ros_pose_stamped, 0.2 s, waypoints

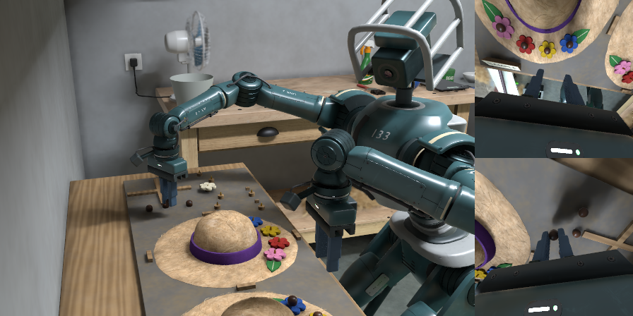R 583 -204 57, 0 0 -100, 50 -87 0, 18. L 374 321 139, 0 -1 -100, -3 -100 1, 40. Base. Camera 756 1083 639, -26 -90 -34, -96 28 -2
right_pose: {position: {x: 0.5826, y: -0.2035, z: 0.0568}, orientation: {x: -0.966, y: -0.259, z: -0.002, w: 0.001}}
right_gripper: {position: 0.0176}
left_pose: {position: {x: 0.3740, y: 0.3211, z: 0.1395}, orientation: {x: 1.000, y: -0.015, z: 0.002, w: 0.004}}
left_gripper: {position: 0.0400}
base: {forward: 0.0000, left: 0.0000, turn_left: 0.000}

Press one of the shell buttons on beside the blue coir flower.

right_pose: {position: {x: 0.5520, y: -0.1852, z: 0.0779}, orientation: {x: -0.966, y: -0.259, z: -0.001, w: 0.001}}
right_gripper: {position: 0.0090}
left_pose: {position: {x: 0.3738, y: 0.3212, z: 0.1396}, orientation: {x: 1.000, y: -0.015, z: 0.002, w: 0.005}}
base: {forward: 0.0000, left: -0.0002, turn_left: 0.000}
